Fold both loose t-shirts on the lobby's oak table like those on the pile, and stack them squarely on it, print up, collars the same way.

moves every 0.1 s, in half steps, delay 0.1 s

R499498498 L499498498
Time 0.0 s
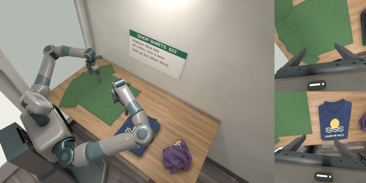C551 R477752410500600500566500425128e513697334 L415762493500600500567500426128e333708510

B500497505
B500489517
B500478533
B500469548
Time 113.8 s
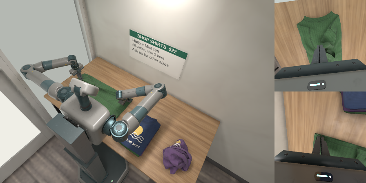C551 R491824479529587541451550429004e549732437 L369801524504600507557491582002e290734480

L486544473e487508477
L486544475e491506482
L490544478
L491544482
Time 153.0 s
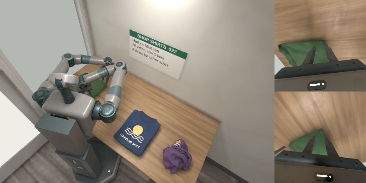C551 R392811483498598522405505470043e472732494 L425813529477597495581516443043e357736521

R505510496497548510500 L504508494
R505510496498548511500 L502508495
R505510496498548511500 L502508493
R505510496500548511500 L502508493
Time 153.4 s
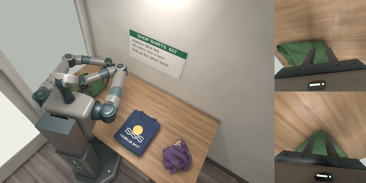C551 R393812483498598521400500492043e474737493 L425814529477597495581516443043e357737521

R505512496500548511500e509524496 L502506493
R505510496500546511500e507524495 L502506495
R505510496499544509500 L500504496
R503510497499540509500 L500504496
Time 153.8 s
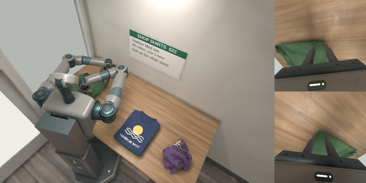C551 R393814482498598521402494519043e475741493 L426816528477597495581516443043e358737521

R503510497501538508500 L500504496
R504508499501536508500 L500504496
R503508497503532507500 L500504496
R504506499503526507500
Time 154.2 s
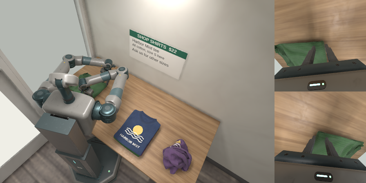C551 R394816482498598521409489540043e476745492 L426817528477597495581516443043e358738521

R503504497502522506500 L501502497
R501502497501516504500 L501500497
R499502498501512502500
R499500498
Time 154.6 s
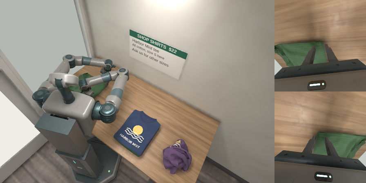C551 R395817482497597523417485554043e477748492 L426818527477597495581516443043e358739521

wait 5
L499498498
hold
hold
R499502498 L499502498
R499508498 L499506498
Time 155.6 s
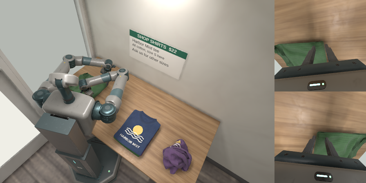C551 R395818482497597523419485556043e476749492 L426818527477597495581516443043e358739521

R499516496 L497514497
R499522496 L499522496
R499528496 L499528496
R499532496e505520496 L499532496
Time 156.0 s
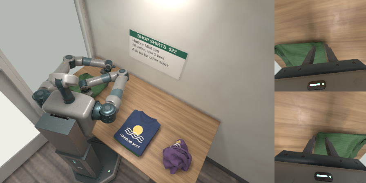C551 R394819482497597523419485556043e476750492 L426819527477597495581516443043e358740521

R499532496e505518496 L499532496
R499530496 L499530496
R499524498 L499524498
R501518497 L499518498
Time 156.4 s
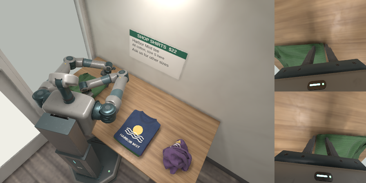C551 R394825482497597523419485556043e476753491 L426825527477597495581516443043e358743520

R501510497
hold
hold
hold
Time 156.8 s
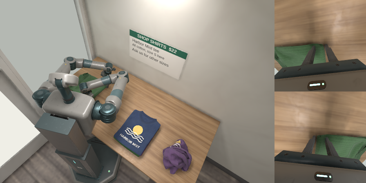C551 R394827482497597523419484556043e476755491 L426827527477597495581516443043e358744520

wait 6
R497502499500500500497 L497500499498500501497
R496502500500500500492 L494500500498500501492
R494502502 L493500503
R494502502500500500492 L493500503500500500493
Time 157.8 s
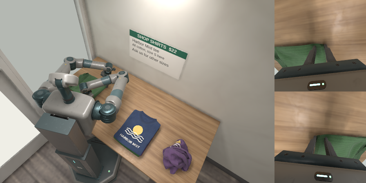C551 R394827482497597523419484556036e476755491 L425827527477597495581516443035e358744520

R493502503 L493500503
R494502502500500500497 L494500502500500500496
R494502502 L494500502
R494504502499500498493 L493500503499500498493
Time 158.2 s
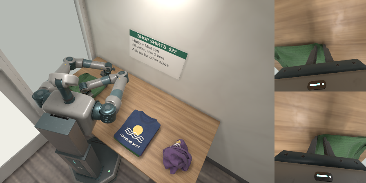C551 R393827483497597524419484556026e475755491 L424827528477597495581516443026e357744520

R493504503 L493500503
R494504502497500499495 L493502503502500499495
R494504502 L494502502
R494504502500500500491 L494502502500500500492
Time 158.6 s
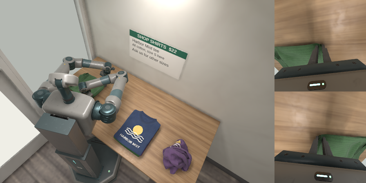C551 R392827483497597523419484556017e474755491 L423827529478597495581516443016e356744520

R493504503500500500491 L493502503500498500492
R493506503500500500495 L493502503500498500495
R494506502500500500495 L493502503500500500495
R496504501 L496502501500500500500
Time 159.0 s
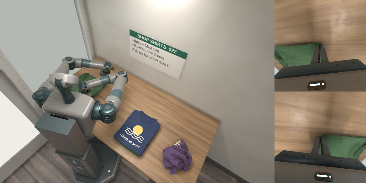C551 R391827484497597523419484557008e474755491 L422827529478597495581516444005e355744521

hold
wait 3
R498500501 L496498501
R496494501 L496492501
R494484502499500498500 L494482502
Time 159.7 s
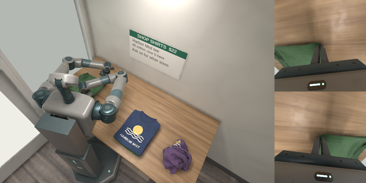C551 R391827484497597523419484557008e474755491 L422827529478597494581516443005e355744521

R494474502 L494472502499500498500
R494464502497500499500 L494464502
R494460500497500499500 L494458502499500496500
R494454502499500496500e490462508 L496454501
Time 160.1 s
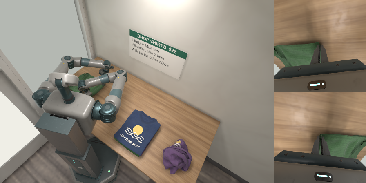C551 R390824485498597523419485557008e473753492 L421824530478597494581515444005e354742521

R494450502499500496500 L496450501
R494444502499500496500 L496444501497500497500
R494438500497500497500 L494436502
R496430500497500497500 L494430502497500497500
